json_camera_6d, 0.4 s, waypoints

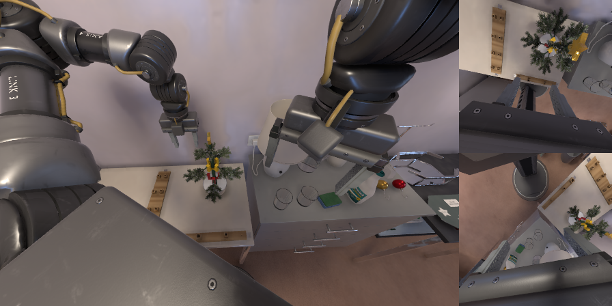R 129 34 266, 0 67 74, -88 -35 32, 110. L -157 -34 560, 1 67 74, 100 -5 3, 60. Base. Camera 869, 0 -67 -74
{"right": {"position": [0.129, 0.034, 0.266], "rotation": [-0.477, 0.649, -0.593, -0.879, -0.352, 0.321], "gripper": 0.110}, "left": {"position": [-0.157, -0.034, 0.560], "rotation": [-0.055, -0.743, 0.667, 0.998, -0.046, 0.030], "gripper": 0.060}, "base": [0.000, 0.000, 0.000]}

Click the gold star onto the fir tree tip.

{"right": {"position": [0.130, 0.034, 0.267], "rotation": [-0.477, 0.649, -0.593, -0.879, -0.352, 0.321], "gripper": 0.110}, "left": {"position": [-0.164, -0.026, 0.552], "rotation": [-0.055, -0.740, 0.671, 0.998, -0.044, 0.034], "gripper": 0.060}, "base": [0.000, 0.000, 0.000]}
